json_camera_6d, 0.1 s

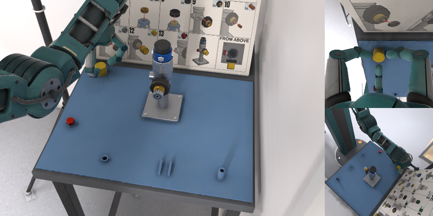R -163 -109 899, 0 67 74, 76 48 -44, 39, tips 0 -28 137, 24 14 137, -24 14 137. Base. Camera 613, -1 -67 -74
{"arm": {"position": [-0.163, -0.109, 0.899], "rotation": [0.647, -0.567, 0.511, 0.763, 0.477, -0.436], "gripper": 0.039, "thumb": [0.000, -0.028, 0.137], "index": [0.024, 0.014, 0.137], "middle": [-0.024, 0.014, 0.137]}, "base": [0.000, 0.000, 0.000]}

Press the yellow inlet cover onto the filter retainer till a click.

{"arm": {"position": [-0.163, -0.102, 0.905], "rotation": [0.647, -0.567, 0.510, 0.763, 0.478, -0.436], "gripper": 0.039, "thumb": [0.000, -0.028, 0.137], "index": [0.024, 0.014, 0.136], "middle": [-0.024, 0.014, 0.137]}, "base": [0.000, 0.000, 0.000]}
